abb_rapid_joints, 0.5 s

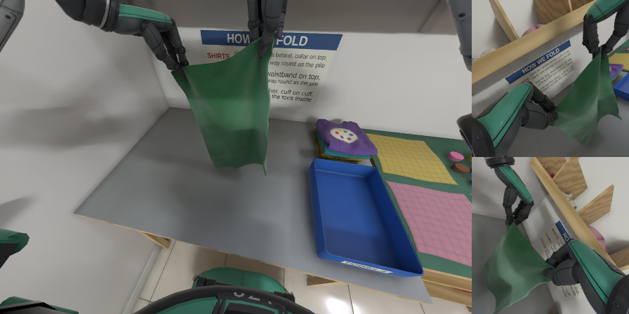R joints 93 23 -50 106 60 -92 31, 493 21 444, 25 4 -97, 77 60 23, 0, tips 17 40 125, 23 53 127, 3 46 123, -13 47 122, -27 48 110. L joints 70 65 -33 114 86 -73 28, 496 197 395, 10 -32 -94, -92 34 -21, 0, tips 17 -40 125, 21 -52 126, 6 -49 127, -12 -47 122, -28 -49 109. Torso joints 264. Base. Head 9 43. Camera 126 12 535, 65 11 -75, 15 -99 -2
T_ROB_R: MoveAbsJ [92.6,23.0,-50.2,105.7,60.0,-91.7,30.8], vmax, fine, tool0;
T_ROB_R: g_MoveTo 0.0;
T_ROB_R: Set_thumb [17.4,39.8,124.9];
T_ROB_R: Set_index [23.1,53.1,126.5];
T_ROB_R: Set_middle [3.3,46.4,123.4];
T_ROB_R: Set_ring [-12.6,46.5,121.8];
T_ROB_R: Set_little [-27.1,48.5,109.5];
T_ROB_L: MoveAbsJ [70.0,64.9,-33.1,114.5,86.2,-73.4,27.6], vmax, fine, tool0;
T_ROB_L: g_MoveTo 0.0;
T_ROB_L: Set_thumb [17.1,-39.5,124.6];
T_ROB_L: Set_index [20.9,-52.0,126.1];
T_ROB_L: Set_middle [6.0,-49.4,126.6];
T_ROB_L: Set_ring [-12.2,-46.9,122.0];
T_ROB_L: Set_little [-27.9,-49.3,109.4];
Set_torso [264.3];
Set_base [0.0,0.0,0.0];
Set_head [8.7,43.0];

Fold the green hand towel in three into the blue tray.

T_ROB_R: MoveAbsJ [92.1,22.7,-51.1,108.8,53.0,-95.6,46.2], vmax, fine, tool0;
T_ROB_R: Set_thumb [19.4,72.8,107.4];
T_ROB_R: Set_index [18.1,29.3,115.7];
T_ROB_R: Set_middle [4.6,41.3,120.4];
T_ROB_R: Set_little [-27.0,48.4,109.5];
T_ROB_L: MoveAbsJ [80.4,60.7,-35.8,115.6,77.1,-83.1,26.5], vmax, fine, tool0;
T_ROB_L: Set_thumb [19.4,-72.8,107.4];
T_ROB_L: Set_index [19.0,-32.4,117.5];
T_ROB_L: Set_middle [4.8,-37.8,120.2];
T_ROB_L: Set_ring [-12.2,-47.3,122.0];
T_ROB_L: Set_little [-27.6,-50.1,109.4];
Set_head [8.5,43.0];
